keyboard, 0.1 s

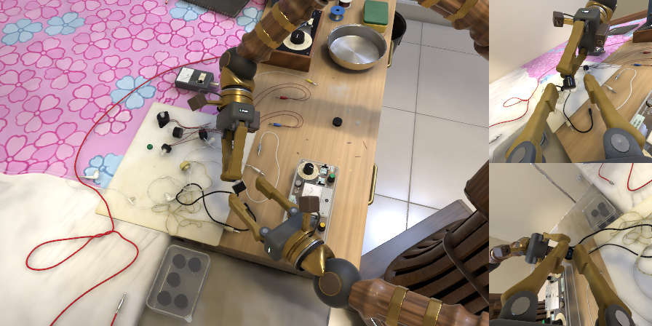R -27 616 373, -6 35 -94, -38 86 34, 9. L 6 626 333, -62 12 77, 78 11 61, 45. Camera 731, 0 84 54, 100 0 0

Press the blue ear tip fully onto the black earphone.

R> a11 r6 w4 i3 e2 j1 x2 L> d9 r5 s10
